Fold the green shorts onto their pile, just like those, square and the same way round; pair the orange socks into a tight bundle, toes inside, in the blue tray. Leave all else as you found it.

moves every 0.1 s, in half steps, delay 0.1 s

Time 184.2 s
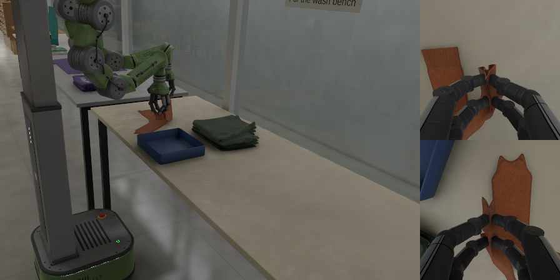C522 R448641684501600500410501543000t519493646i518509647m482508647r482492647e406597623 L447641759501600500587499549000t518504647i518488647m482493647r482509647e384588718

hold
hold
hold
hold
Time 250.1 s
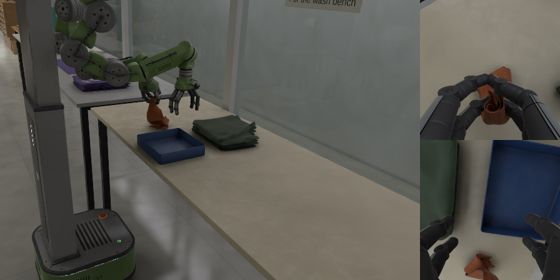C522 R480623643500600501427500431099t518442647i518557647m482557647r482443647e411580615 L438628690513582556597500477000t518501647i518492647m482498646r482515646e361593686

L489514477499510499500
L487518472499512499500
L486520471500512500500
L486522471500512500500m500543462
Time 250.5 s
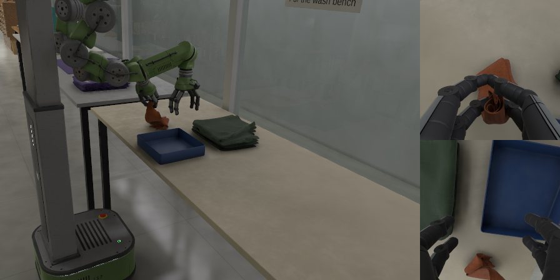C522 R480623643500600501427500431099t518442647i518557647m482557647r482443647e411580615 L436632684518582555595500470000t518501647i518492647m482498646r482515646e358595686

L486526474500512500500
L487528475500512500500
L486530477500510500500
L486530479500508500500
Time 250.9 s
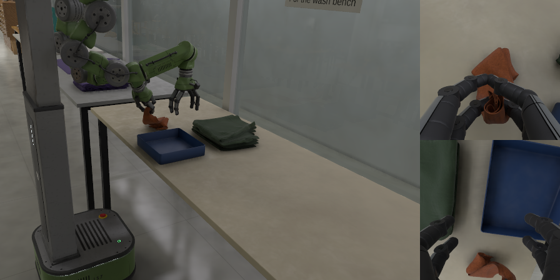C522 R480623643500600501427500431099t518442647i518557647m482557647r482443647e411580615 L434637679522582554593500462000t518501647i518492647m482498646r482515646e356597686

L488532481499508501500
L491532483497508500500
L491534483499506499500
L491534486500506500500
